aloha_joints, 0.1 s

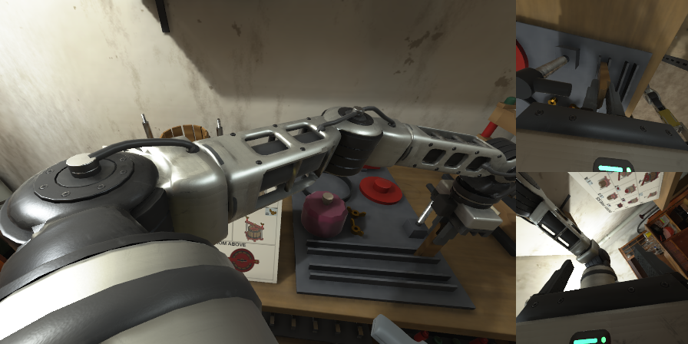R joints -11 11 -28 141 -90 72 66, 168 60 273, -25 96 11, -50 -3 -86, 110. L joints 85 8 -99 41 -86 80 -6, 595 103 106, 0 0 -100, -63 -77 0, 15. Torso joints 477. Base. Head 57 38. Camera 87 73 523, 43 66 -61, 84 -54 0
[1.484, 0.133, -1.721, 0.712, -1.503, 1.400, -0.104, 0.14, -0.188, 0.191, -0.481, 2.456, -1.571, 1.253, 1.146, 1.00, 0.477, 0.000, 0.000, 0.000, 0.999, 0.661]

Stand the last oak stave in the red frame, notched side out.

[1.524, 0.148, -1.712, 0.747, -1.494, 1.435, -0.088, 0.00, -0.189, 0.191, -0.481, 2.457, -1.571, 1.253, 1.145, 1.00, 0.477, 0.000, 0.000, 0.000, 0.998, 0.661]
